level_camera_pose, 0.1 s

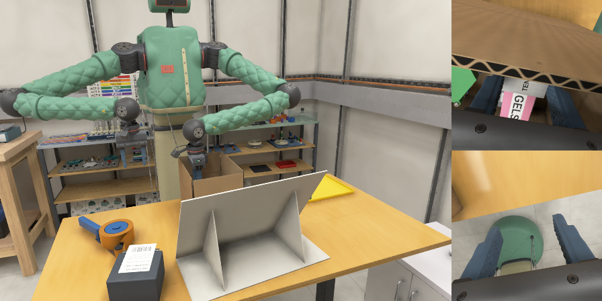R -364 368 1051, 0 100 0, -95 0 -31, 60. L -127 458 1064, 0 100 1, -31 0 95, 48. Base. Camera 570, -1 30 95, 100 3 0
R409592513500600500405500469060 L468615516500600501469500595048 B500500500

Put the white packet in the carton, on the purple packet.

L468625516500600500469500595038
